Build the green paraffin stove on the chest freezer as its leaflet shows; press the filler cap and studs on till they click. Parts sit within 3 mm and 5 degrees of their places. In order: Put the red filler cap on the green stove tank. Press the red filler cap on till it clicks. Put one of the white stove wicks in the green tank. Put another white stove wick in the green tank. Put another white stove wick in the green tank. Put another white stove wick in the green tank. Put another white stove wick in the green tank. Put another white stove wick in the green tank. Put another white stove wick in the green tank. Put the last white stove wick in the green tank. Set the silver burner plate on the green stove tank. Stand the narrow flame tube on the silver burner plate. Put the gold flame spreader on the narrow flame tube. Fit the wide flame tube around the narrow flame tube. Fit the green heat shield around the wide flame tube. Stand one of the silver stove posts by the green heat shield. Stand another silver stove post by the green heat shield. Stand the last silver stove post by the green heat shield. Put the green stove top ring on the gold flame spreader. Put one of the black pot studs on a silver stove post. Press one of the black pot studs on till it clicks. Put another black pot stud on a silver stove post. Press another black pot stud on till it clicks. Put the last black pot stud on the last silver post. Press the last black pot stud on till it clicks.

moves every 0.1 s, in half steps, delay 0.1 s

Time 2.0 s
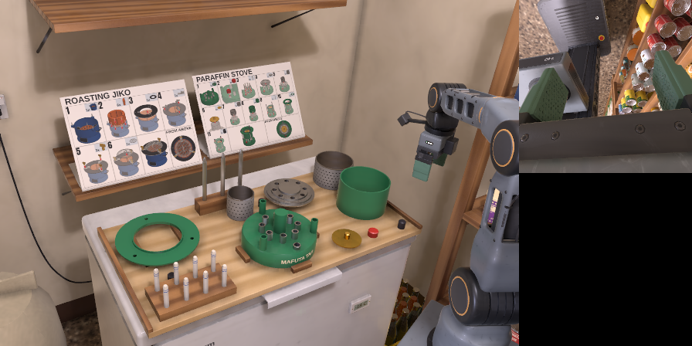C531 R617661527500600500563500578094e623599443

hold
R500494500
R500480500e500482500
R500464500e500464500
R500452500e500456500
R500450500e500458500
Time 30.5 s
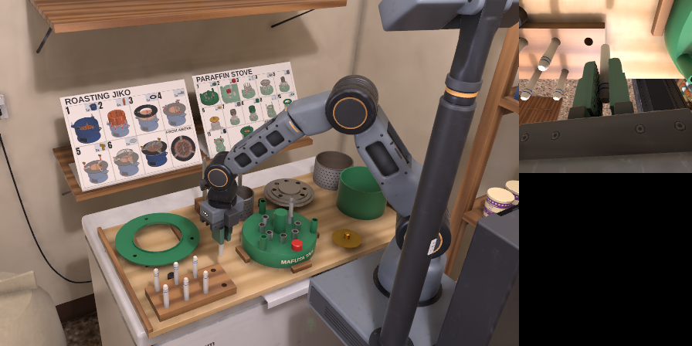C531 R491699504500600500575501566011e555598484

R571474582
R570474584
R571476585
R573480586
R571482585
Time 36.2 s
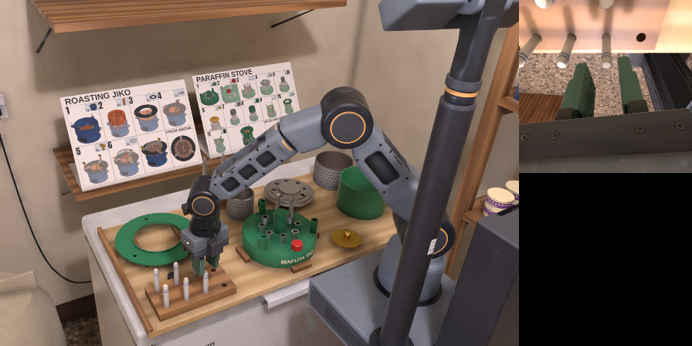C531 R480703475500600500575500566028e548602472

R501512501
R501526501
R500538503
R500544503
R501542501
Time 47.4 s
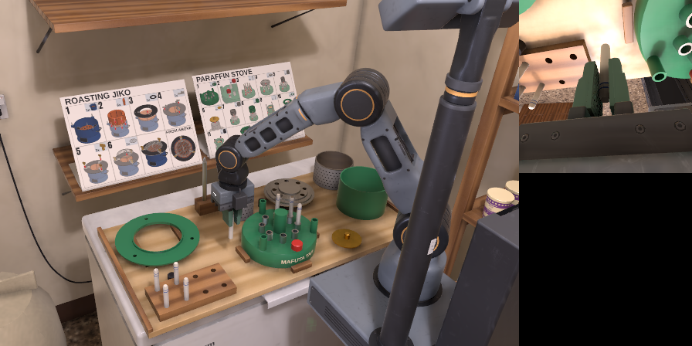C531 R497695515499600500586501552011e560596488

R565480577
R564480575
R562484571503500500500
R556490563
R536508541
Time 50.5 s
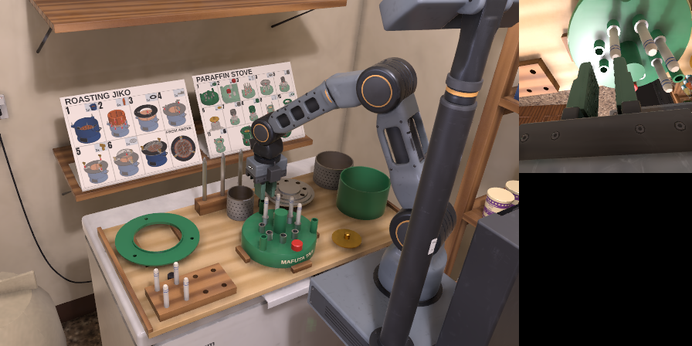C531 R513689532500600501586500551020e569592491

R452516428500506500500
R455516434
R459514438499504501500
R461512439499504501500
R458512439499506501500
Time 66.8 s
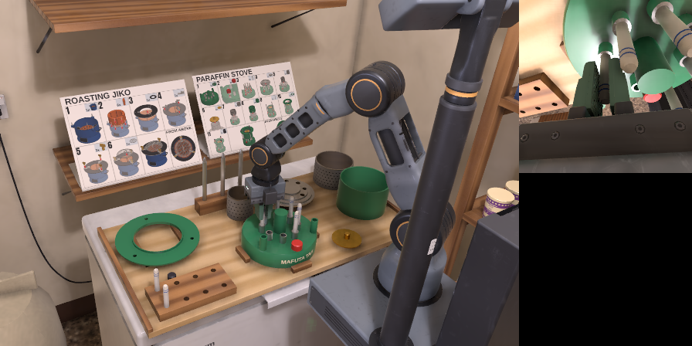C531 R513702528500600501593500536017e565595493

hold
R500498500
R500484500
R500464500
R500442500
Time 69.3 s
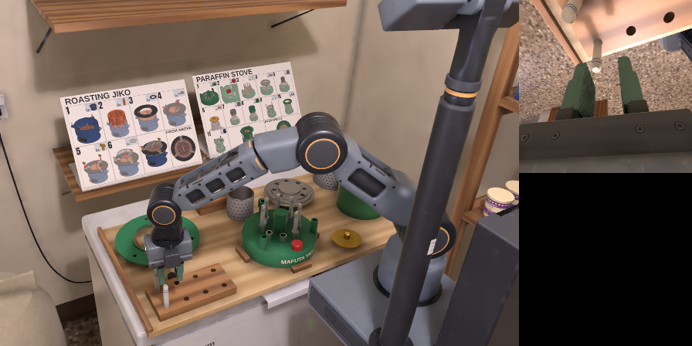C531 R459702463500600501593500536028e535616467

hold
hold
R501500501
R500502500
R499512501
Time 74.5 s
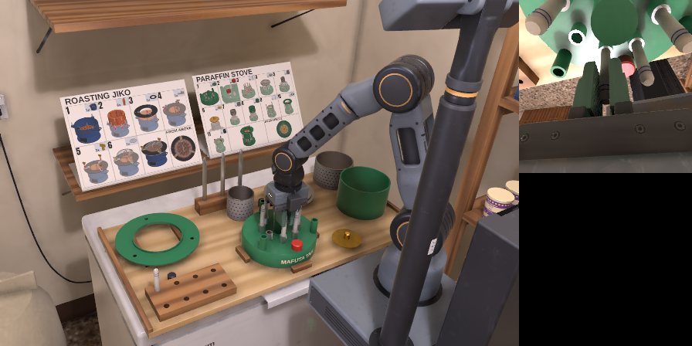C531 R527701517500600501590500544011e575589486

hold
hold
R500502500500500500510
R500502500500500500509
hold
hold
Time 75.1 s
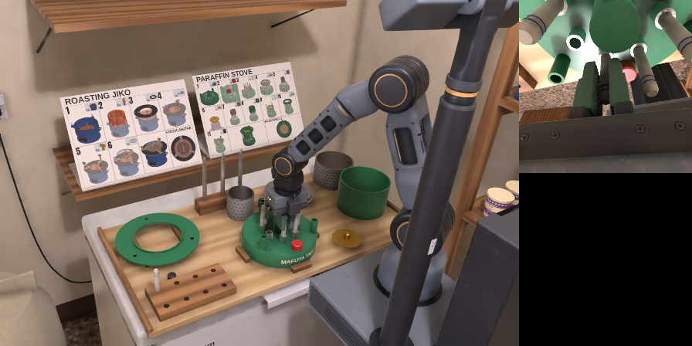C531 R527702517500600501590500544012e574589486

hold
hold
R500488500
R500472500
R500452500
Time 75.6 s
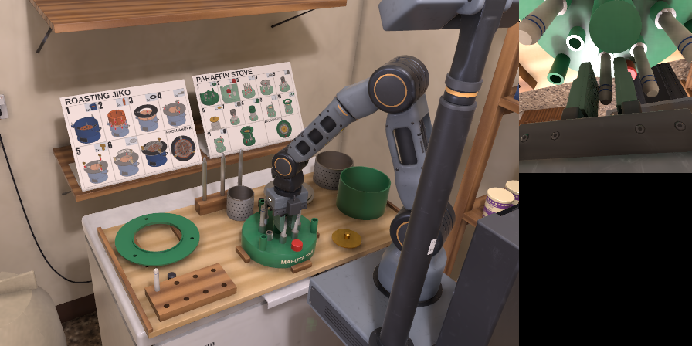C531 R527702517500600501590500544020e575589486

R497434500
R475444488500500500508
R439476465500498500500
R415504454
R413514452499496499500
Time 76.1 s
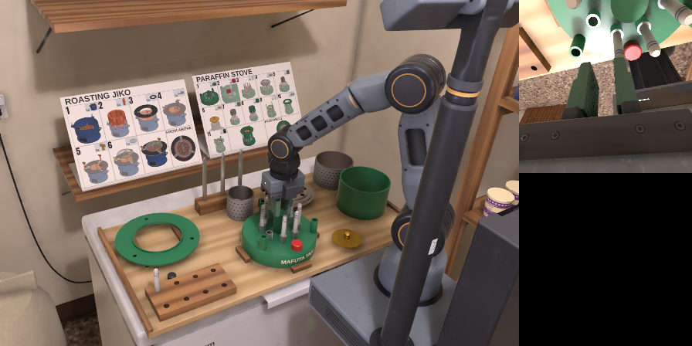C531 R519690513500600501589500545024e576588481

R422516455
R426516459499498501500
R431514463499498501500
R434514463
R432514462500498500500
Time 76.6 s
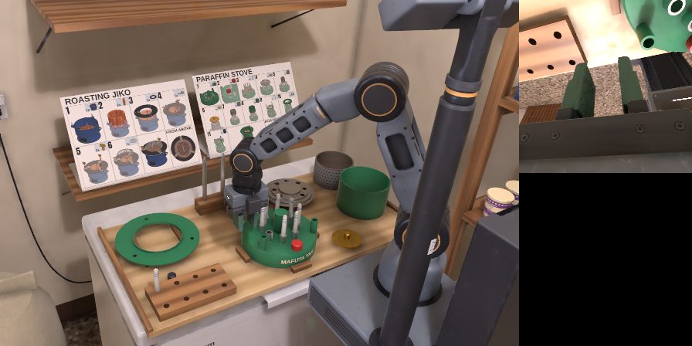C531 R498693502500600501588499547028e562594481

R431514460500496500500
R423516456
R413518452499498501500
R405518447499496501500
R403520446
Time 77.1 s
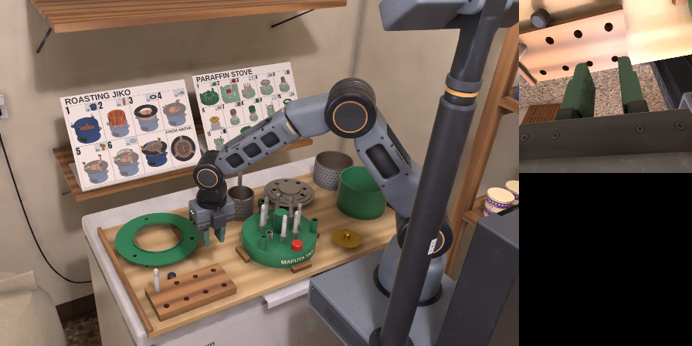C531 R477697490501600500587499549028e546605478

R405520447499496501500
R408518450
R421516456499498501500
R444512470
R468506481
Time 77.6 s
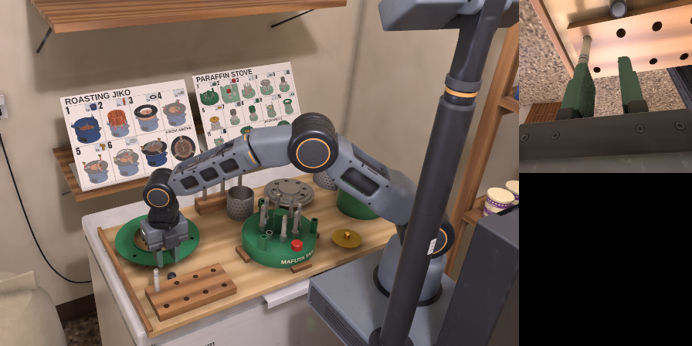C531 R453702476501600500586500551028e531622473

R487502493
hold
hold
hold
R500498500500498500500
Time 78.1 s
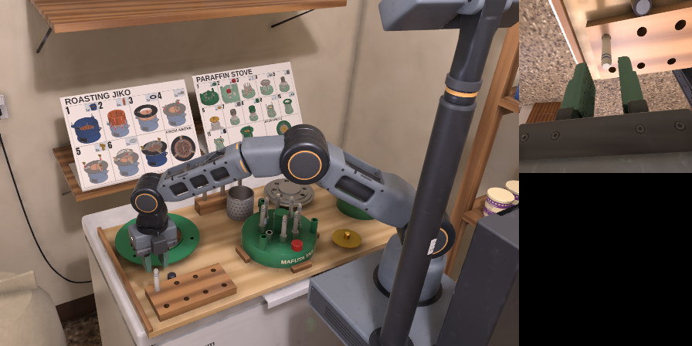C531 R451703475500600500586500551028e530624473

R501504501
R501518501
R500532503
R500544503
R501546501
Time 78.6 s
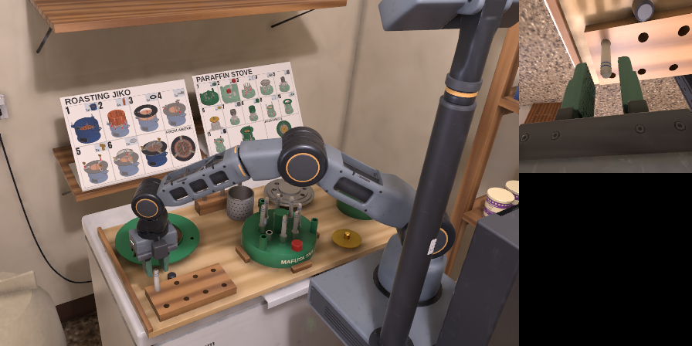C531 R451709475500600500585500552028e528626473

R503536500
R500522500501498501500
hold
R500502500500500500500
R500500500500500500480
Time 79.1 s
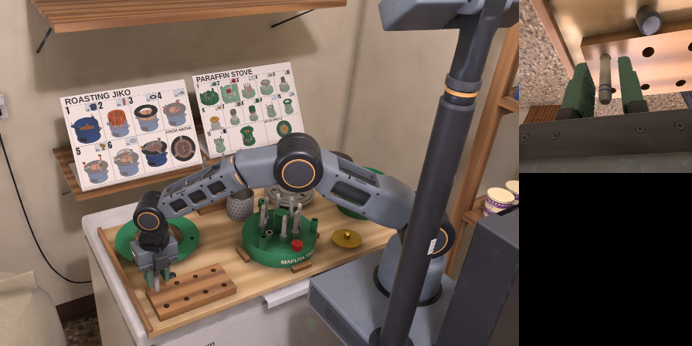C531 R451714475500600500585500553028e527629473

hold
hold
hold
hold
hold
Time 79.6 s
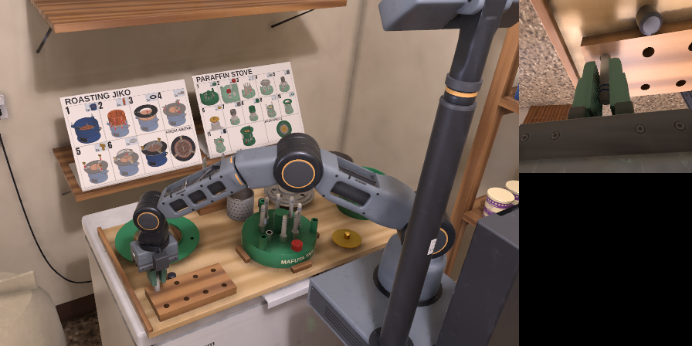C531 R451714475500600500585500553011e527629473

R500496500
R500482500500500500496
R501466501
R507446504
R517438511
R544448530500498500500
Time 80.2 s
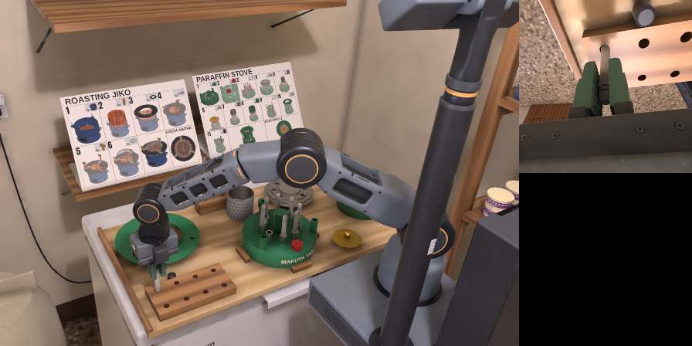C531 R452706476499600500585500553011e531622473

R573468548500494500500
R586476558500494500500
R587478559500494500500
R587480556501494499500
R588480558500494497500
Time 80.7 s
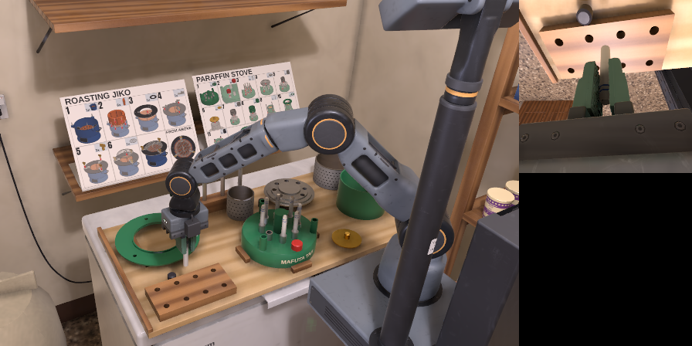C531 R472697489499600500582501557011e546604479

R587478559500494497500
R586480558500492500500
R587480559500492500500
R587480559501494499500
R587480559501494499500
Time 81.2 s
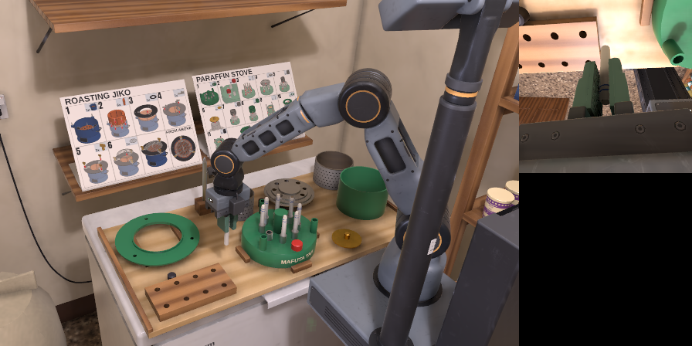C531 R495692505499600500578501562011e563593483

R586484558501494499500
R584492556500494500500
R575504551500494500500
R548518534
R520528516501498499500
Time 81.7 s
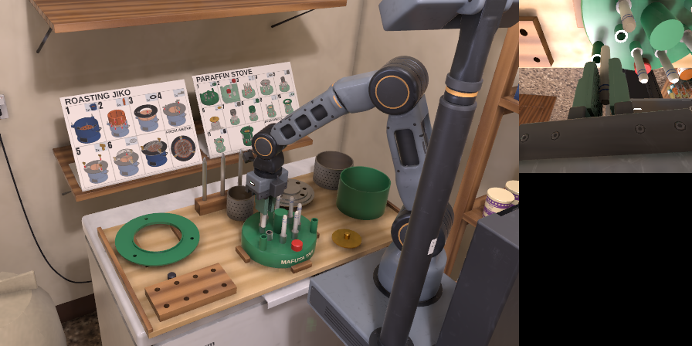C531 R517690519499600500575501566011e575589485

R504522504
hold
hold
hold
R497508500
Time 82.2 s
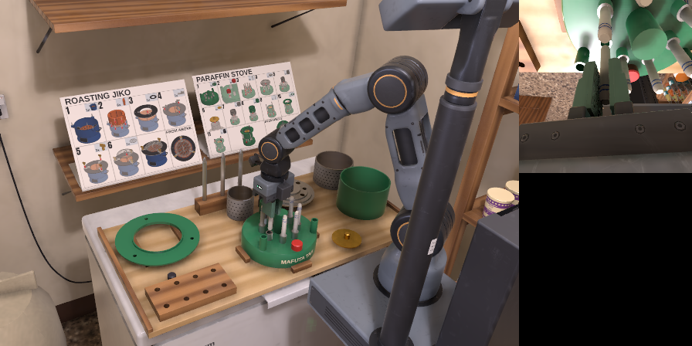C531 R518694520499600501575500567011e574589486

R497516500501502499500
R500522500
R500524500
R501526501
R500528500
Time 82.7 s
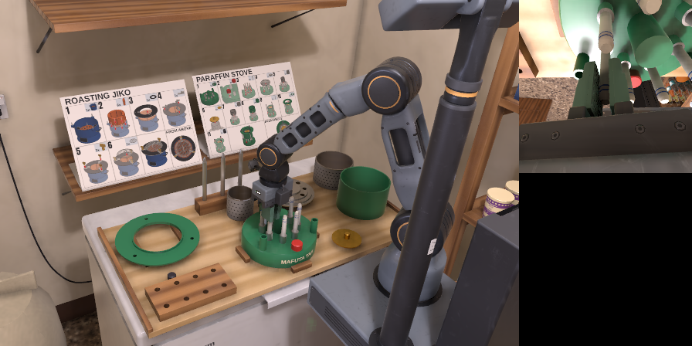C531 R518699520500600501575499566011e570591488

R500518500
R500508500
hold
hold
R500498500500500500510
R500498500500500500509
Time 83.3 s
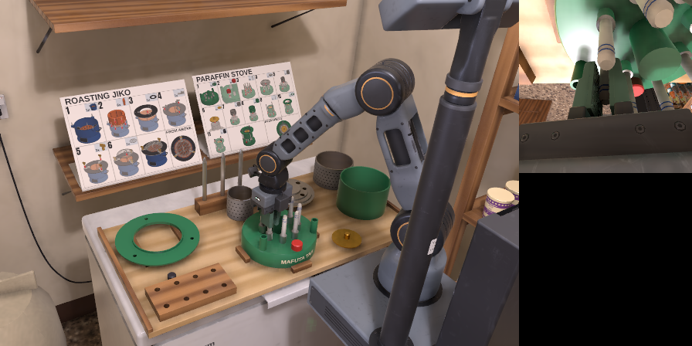C531 R518702520500600501575499566011e569592489

hold
hold
R500498500
R500484500
R500466500
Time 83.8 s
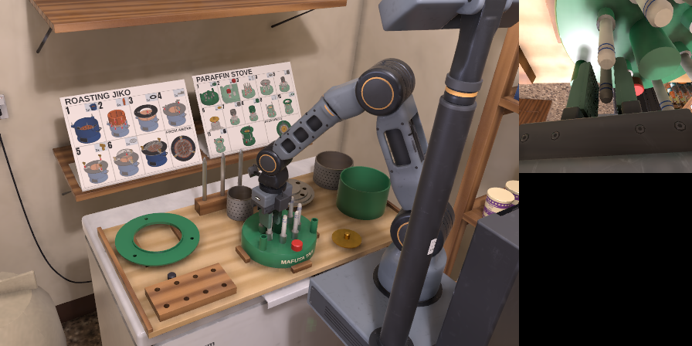C531 R518702520500600501575499566020e569591488

R501446501
R503436508499498499540
R511454538491490492540
R520480570482482484540
R525498588479478478540
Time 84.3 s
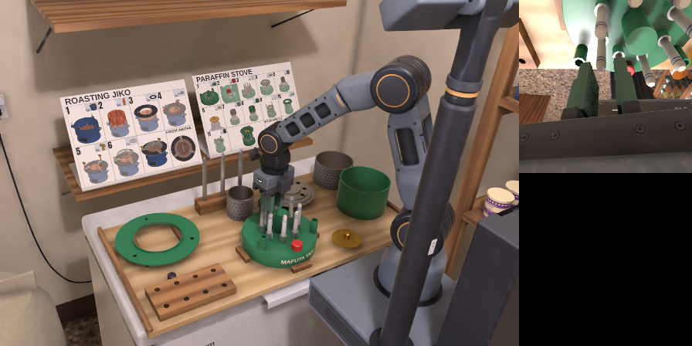C531 R520689525504600497572499570029e573590489

R526504590479478478540
R527504588481478477540
R529504589482478475535
R529506592485476475500
R527512591486476474500
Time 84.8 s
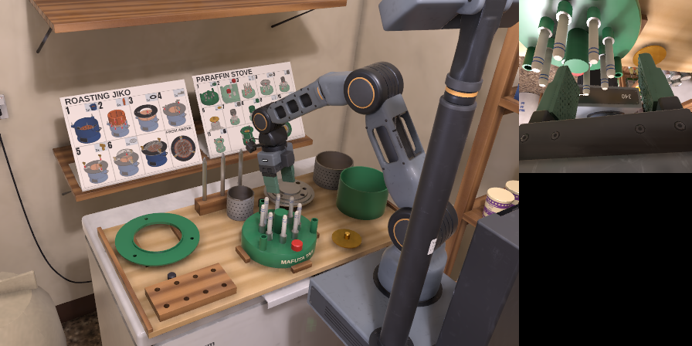C531 R526689547525595482557500582069e565599504

R527530588486478474500
R526548587488478475500
R526558587491478475500
R526562584492478473500
R524562580492480476500
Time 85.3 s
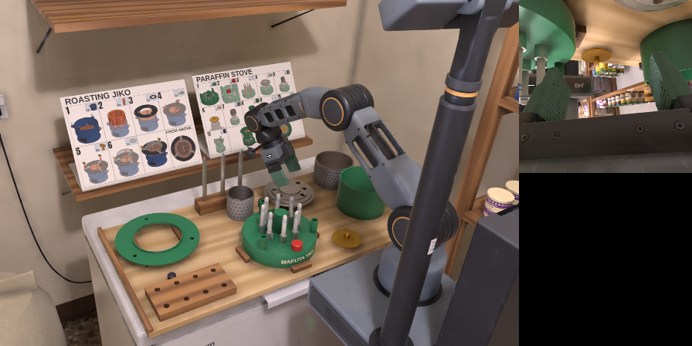C531 R535699574553582479537500593086e555627526

R523558576493482478500
R518546560496486480500
R510530539498488487500
R504514520
R500504506501498499500
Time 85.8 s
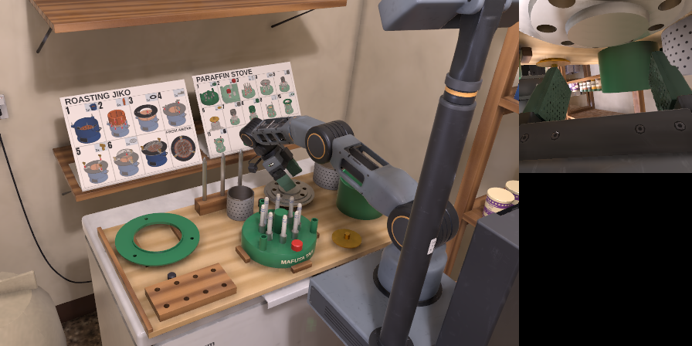C531 R539711589568571482525501597086e553650533

hold
hold
hold
R501510501
R503522503
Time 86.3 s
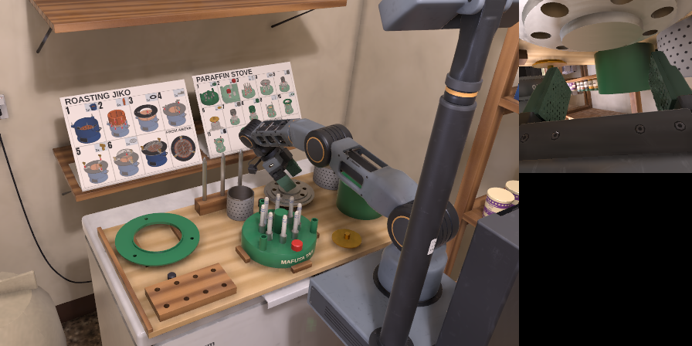C531 R539711589569571483524500597086e552650533

R503526503
R503524503
R501514501
hold
hold
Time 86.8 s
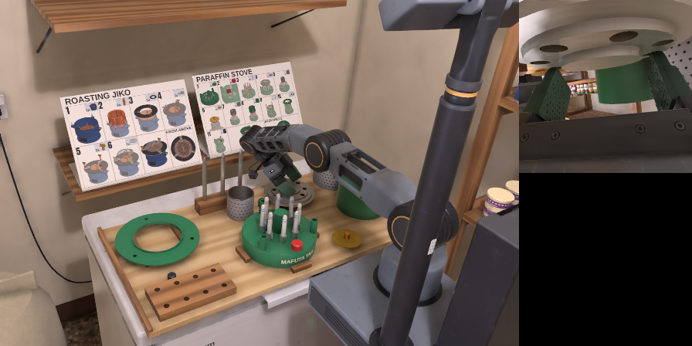C531 R540717590569571483524500597086e552654534

R500500500500500500481
hold
hold
hold
hold
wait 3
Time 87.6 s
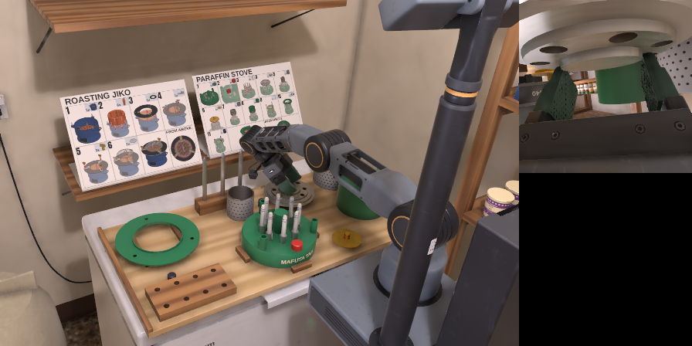C531 R540717590569571483524500597071e552654534

R500498500500500500495
R500484500
R499466499
R497444486
R495426470
R491420451
